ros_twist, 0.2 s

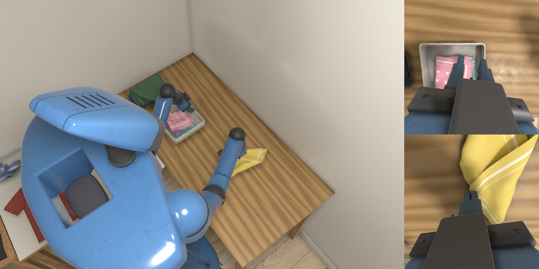R 536 78 835, 4 4 -100, 5 -100 -3, 2. L 485 389 963, 45 -6 -89, -17 -98 -2, 29. Base. Camera -26 -515 2378, 28 44 -85, 80 -60 -5

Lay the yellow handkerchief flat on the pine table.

right_twist: {linear: {x: 0.005, y: -0.021, z: 0.104}, angular: {x: 0.07, y: -0.17, z: 0.17}}
right_gripper: {position: 0.000}
left_twist: {linear: {x: 0.003, y: -0.010, z: 0.002}, angular: {x: 0.12, y: -0.10, z: -0.46}}
left_gripper: {position: 0.029}
cmd_vel: {linear: {x: 0.000, y: 0.000}, angular: {z: 0.00}}
